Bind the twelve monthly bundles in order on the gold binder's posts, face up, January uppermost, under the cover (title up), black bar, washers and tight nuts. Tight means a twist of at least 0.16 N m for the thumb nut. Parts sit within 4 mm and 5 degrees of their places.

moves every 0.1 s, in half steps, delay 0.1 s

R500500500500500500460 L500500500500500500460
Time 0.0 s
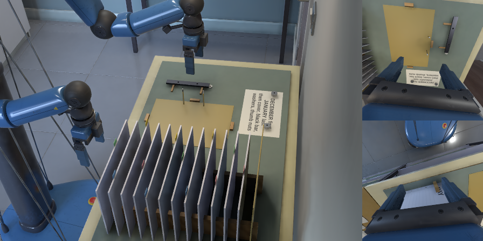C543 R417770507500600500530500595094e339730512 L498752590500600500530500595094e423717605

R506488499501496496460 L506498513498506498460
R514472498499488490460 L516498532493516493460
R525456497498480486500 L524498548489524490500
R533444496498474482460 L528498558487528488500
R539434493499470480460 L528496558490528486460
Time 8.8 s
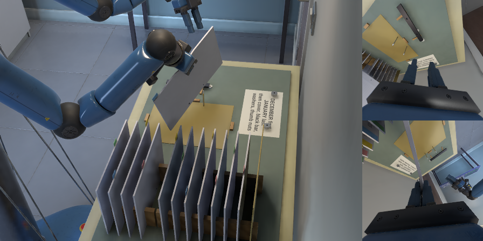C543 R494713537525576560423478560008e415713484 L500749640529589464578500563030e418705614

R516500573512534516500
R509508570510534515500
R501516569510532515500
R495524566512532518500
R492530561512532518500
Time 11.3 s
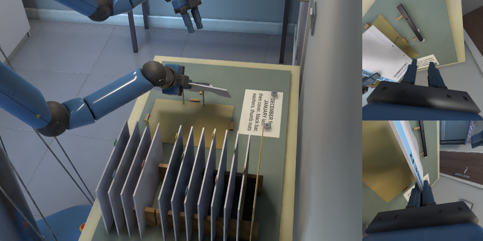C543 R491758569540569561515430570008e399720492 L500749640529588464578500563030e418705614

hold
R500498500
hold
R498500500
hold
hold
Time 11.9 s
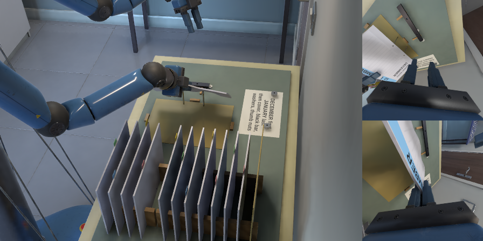C543 R491759569540569560515430570008e399720492 L500749640529588464578500563030e418705614

R498498500
hold
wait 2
R500498500
R497506494498500500500
R494522481492500501500
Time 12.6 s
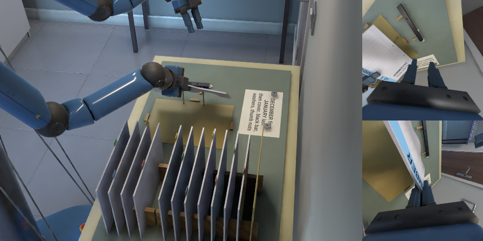C543 R491759569540569560515430570008e399720492 L500749640529588464578500563030e418705614

R494540473486500502500
R494552471483500504500
R495564475483502504500
R496574483483502504500
R497572492483500504500
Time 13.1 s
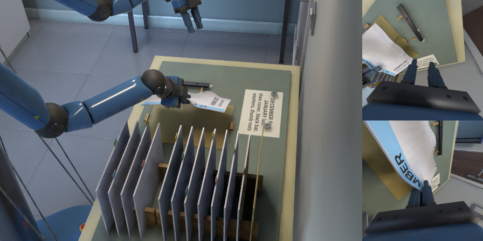C543 R489771563539577551516440578008e399721491 L500749640529588464578500563030e418705614

R498562498486500502500
R500556500490500503500
R500554500492500503500
R500546498492500501500
R498534500494500501500
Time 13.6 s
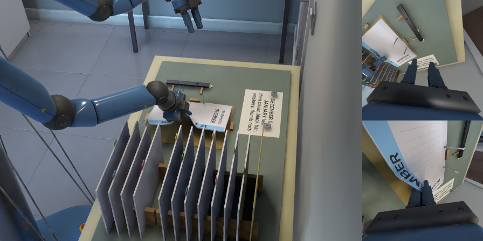C543 R489789562537583541518450585008e404717496 L500749640529588464578500563030e418705614

R498520502496500501528
R500508502
hold
hold
hold
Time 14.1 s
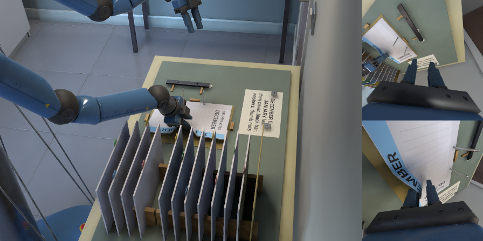C543 R489794562536585538518453587029e406715498 L500749640529588464578500563030e418705614

hold
hold
hold
hold
R494506481490500503513
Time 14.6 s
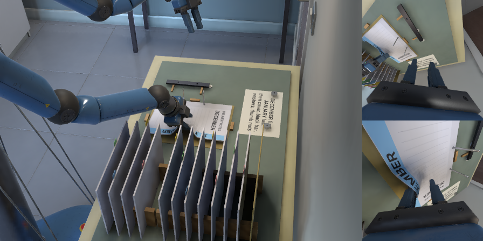C543 R489794562536585538518453586036e406715498 L500749640529588464578500563030e418705614

R491510460477500505500
R491502450473500504500
R489488450473500504500
R488470452475500505500
R493454459477498505472
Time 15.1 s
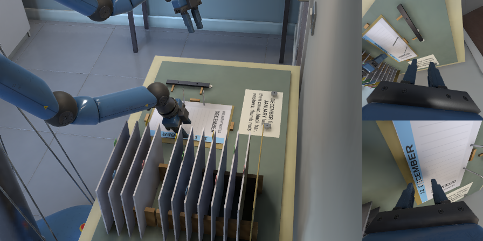C543 R487794552533592522519470594049e405716497 L500749640529588464578500563030e418705614

R502444468480486501500
R515438478484474496500
R526436483491466495500
R534434484495464493500
R539432483497462494500
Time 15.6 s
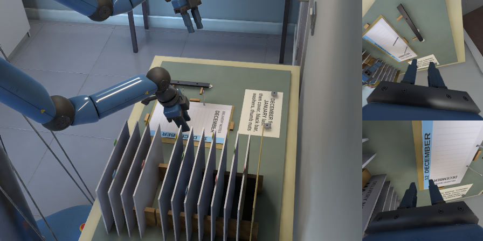C543 R490777544531594514499486599021e404717494 L500749640529588464578500563030e418705614

R541432479499462494500
R542432473501462494500
R541432465501462494500
R536434456501464494500
R531438450501464494500
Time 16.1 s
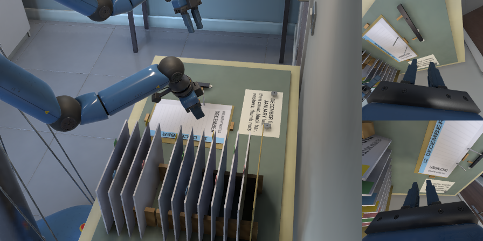C543 R502759536530592524463488592021e412714490 L500749640529588464578500563030e418705614

R524442441501462494500
R517448434501462494500
R510456427501462494500
R505462420501462494500
R495472417501462494500
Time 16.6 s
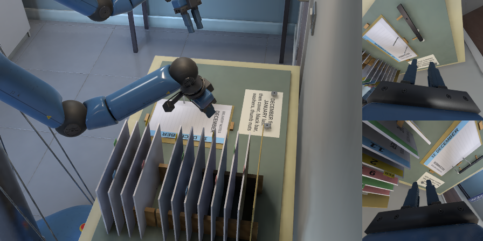C543 R507746521525590534435490575021e416713482 L500749640529588464578500563030e418705614

R487482416499464494500
R479492416499464494500
R477500420499462494500
R473506428497462494500
R470510437495462495500
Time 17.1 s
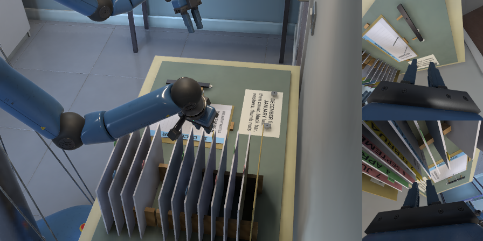C543 R503741498517589542412494548021e417714471 L500749640529588464578500563030e418705614

R472516450495464495500
R477520463495470495500
R487524476492482499500
R494524487492494501500
R499514496
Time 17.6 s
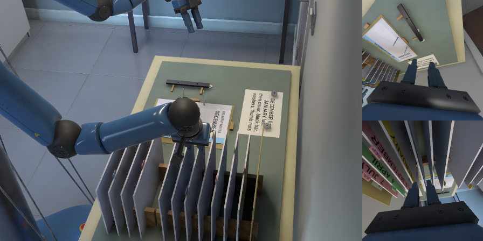C543 R497746485509591541402500521021e415715467 L500749640529588464578500563030e418705614

hold
hold
hold
R499520494496500501500
R497540490490500503500
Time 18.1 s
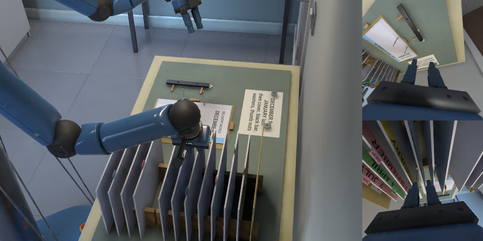C543 R497748484508592539402500521021e415715467 L500749640529588464578500563030e418705614

R496556487486500502500
R496560485486500502500
R496548487488500502500
R499530492492500501500
R499514496496500501500
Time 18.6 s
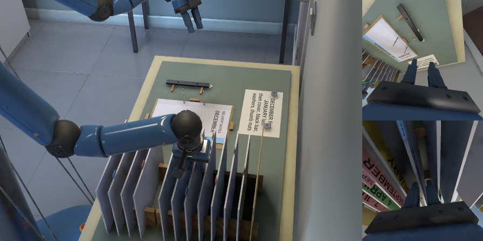C543 R496762481506596528402500520021e413716468 L500749640529588464578500563030e418705614

hold
hold
R500498500500500500478
hold
hold
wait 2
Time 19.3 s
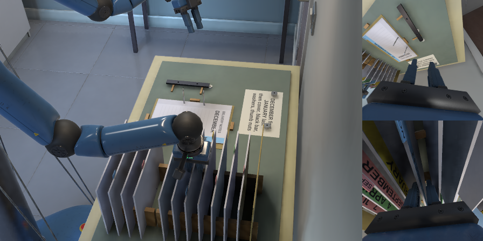C543 R496763481505596527402499520010e413716468 L500749640529588464578500563030e418705614

hold
hold
hold
R500478502
R501454508
R505432521506500497500
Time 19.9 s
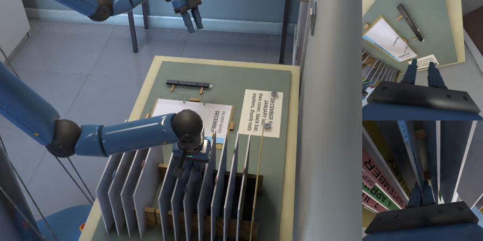C543 R496759481505596527402500520008e414715468 L500749640529588464578500563030e418705614

R507420535515500496500
R509412550523500495500
R514410562527502496500
R521412571529508498500
R526416576528516500500
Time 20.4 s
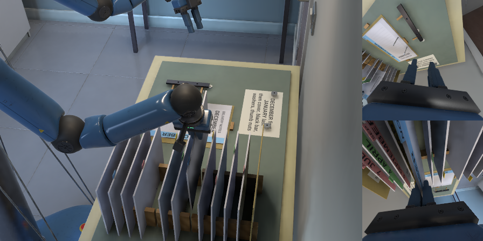C543 R499736496510588546403499523008e419712470 L500749640529588464578500563030e418705614

R534420579528522502500
R540424580526526503500
R544430579522530503500
R546432579518534504500
R546436581515536506500
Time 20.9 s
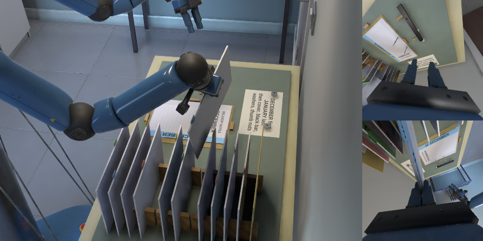C543 R509718516520577560411490544008e425707474 L500749640529588464578500563030e418705614

R539442584513536506500
R522454588511534510500
R504466589510534514500
R488482591512534514500
R476494590512532514500
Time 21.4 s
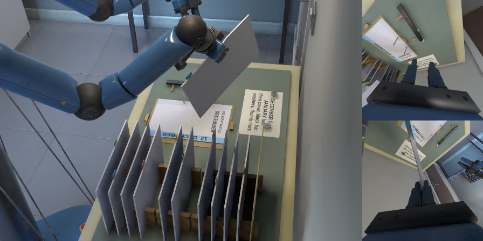C543 R515705542534573559434474570008e429701489 L500749640529588464578500563030e418705614

R466508586512532518500
R460518583512532518500
R459530579512530518500
R458538571514530518500
R459548563513530520500
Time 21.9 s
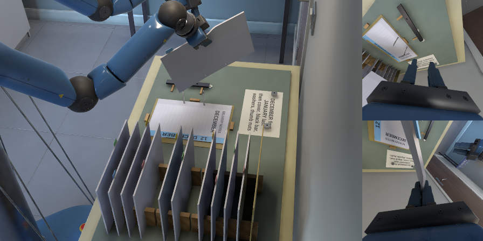C543 R507710563538573556460458582008e422704498 L500749640529588464578500563030e418705614

R460554557515530520500
R463560549515528520500
R466564542516528518500
R471566534518528519500
R478566527520526519500
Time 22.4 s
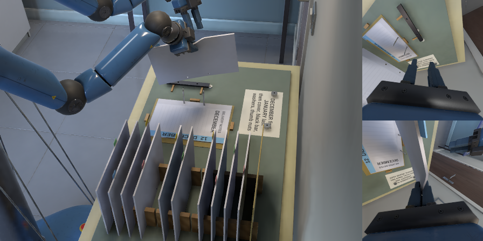C543 R497727577541573555493442581008e412710502 L500749640529588464578500563030e418705614

R485566520522524519500
R490566517524522517500
R494560513523512509500
R499554510518504500500
R500540500512500498500
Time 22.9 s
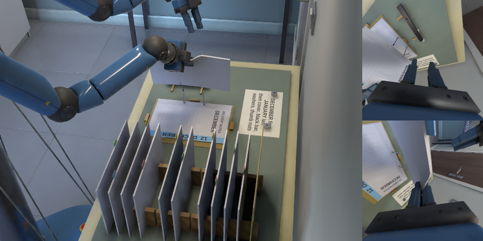C543 R494747583542566563515427567008e405715499 L500749640529588464578500563030e418705614

R495528489508500499500
R494522473502500498500
R492520456498500500500
R490522452494500501500
R490524456492500501500
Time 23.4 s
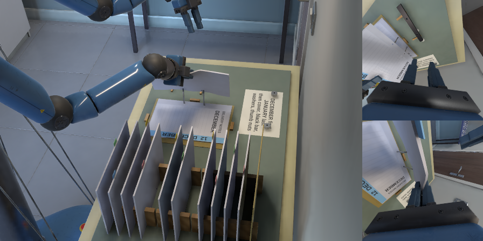C543 R493753576542565564515426565008e402718495 L500749640529588464578500563030e418705614

R491524464492500501500
R494522473492500503500
R496512485
hold
R498500500
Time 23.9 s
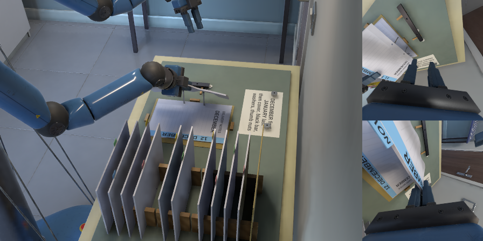C543 R491759569541569559516430570008e399720492 L500749640529588464578500563030e418705614

hold
R500496502
R501486510504498501500
R503476523508498499500
R505472535510500497500
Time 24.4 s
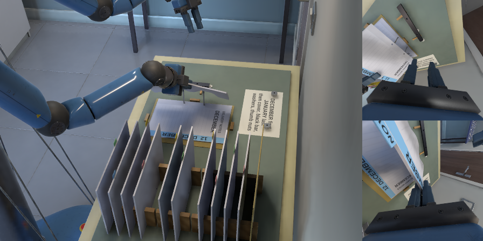C543 R492756571541567561515428568008e400720493 L500749640529588464578500563030e418705614

R507472541508500499500
R508474544506500499500
R508474544506498499500
R506474531502500500500
R502474516
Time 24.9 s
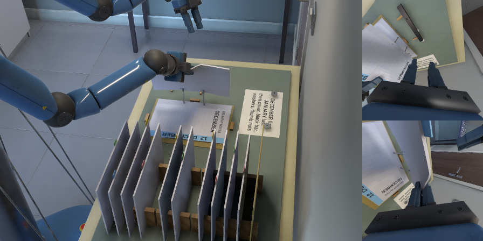C543 R494750582542564565514425565008e403717497 L500749640529588464578500563030e418705614

R499480504498504498500
R499488496499506494500
R497504492501504494500
R496518487504500499500
R494522471502500500500
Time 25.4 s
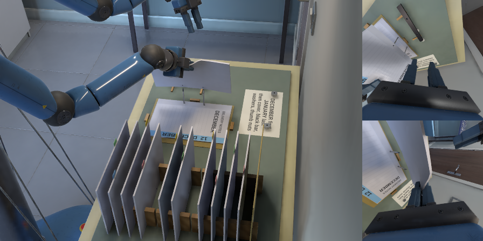C543 R494748582545563563514425565008e403717498 L500749640529588464578500563030e418705614

R492522456498500500500
R490522454494500501500
R490526456492500501500
R491526462492500501500
R492522471492500503500
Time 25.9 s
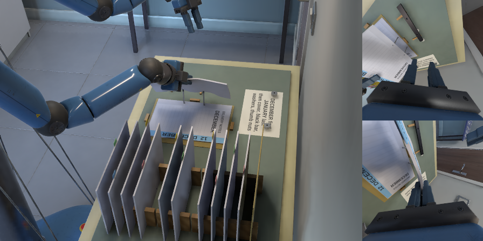C543 R492756571545566560515428568008e399720493 L500749640529588464578500563030e418705614

R496512483
hold
hold
hold
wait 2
R496496499
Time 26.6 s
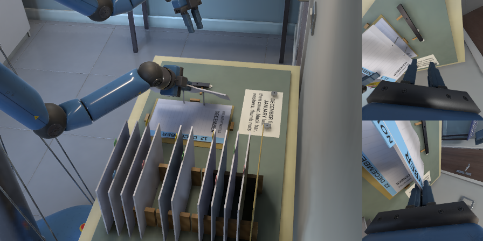C543 R491758568544568558515430570008e398721491 L500749640529588464578500563030e418705614

hold
hold
R498498500
hold
R498502498
R496516487494498501500
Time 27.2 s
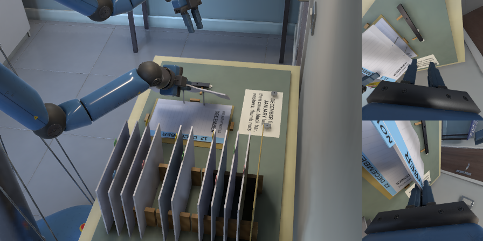C543 R491758568545568558515430570008e397721491 L500749640529588464578500563030e418705614

R493532475490498503500
R492546471485500504500
R494556473483500506500
R495576479481498506500
R496590487479498503500
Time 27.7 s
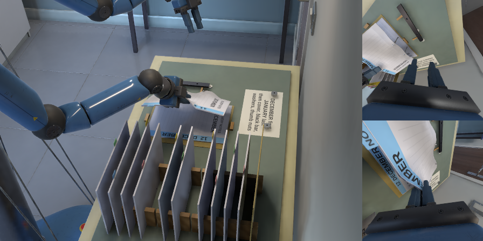C543 R490770562542576549517440578008e397721490 L500749640529588464578500563030e418705614

R497588495481500504500
R498574500485500504500
R500554502492498503500
R498540500494500501528
R498520500496500501500
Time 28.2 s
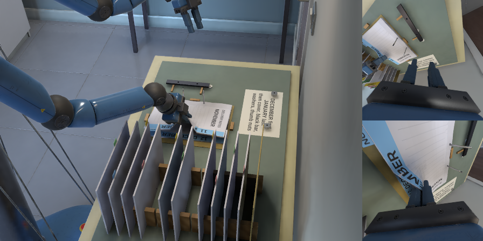C543 R489791561540583538518452586008e402718496 L500749640529588464578500563030e418705614

hold
hold
hold
hold
hold
